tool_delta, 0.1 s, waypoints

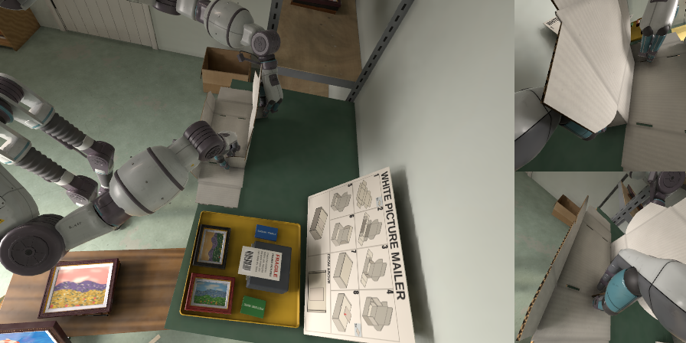R -1 813 510, 21 97 -13, 37 5 93, 6, tips 21 38 154, 24 75 155, 9 55 93. L 131 802 746, -6 100 -4, -52 0 85, 0, tips 21 -47 152, 25 -63 155, 9 -56 78. Base. Camera 1692, 11 86 50, 99 -12 0

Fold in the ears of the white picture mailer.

R503507499501500503498t500498500i500492500m500500500 L500500501500500498501t509465483i508536480m500500500 B500500500
